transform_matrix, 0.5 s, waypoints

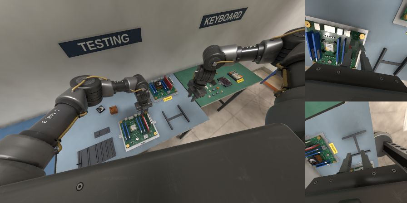R 439 -339 269, 0 0 -100, -99 -13 0, 28. L 476 -28 133, 0 0 -100, 20 -98 0, 26. Base. Camera 115 -15 813, 54 -11 -84, -20 -98 0
right matrix: 0.128 -0.992 0.002 0.439 -0.992 -0.128 0.003 -0.339 -0.003 -0.002 -1.000 0.269; gripper: 0.028
left matrix: 0.980 0.197 0.003 0.476 0.197 -0.980 -0.002 -0.028 0.003 0.003 -1.000 0.133; gripper: 0.026
base: 0.000 0.000 0.000

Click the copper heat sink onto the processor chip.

right matrix: 0.125 -0.992 0.003 0.442 -0.992 -0.125 -0.003 -0.338 0.004 -0.003 -1.000 0.269
left matrix: 0.980 0.201 -0.008 0.478 0.201 -0.980 -0.005 -0.027 -0.009 0.003 -1.000 0.131
base: 0.093 0.000 -0.002
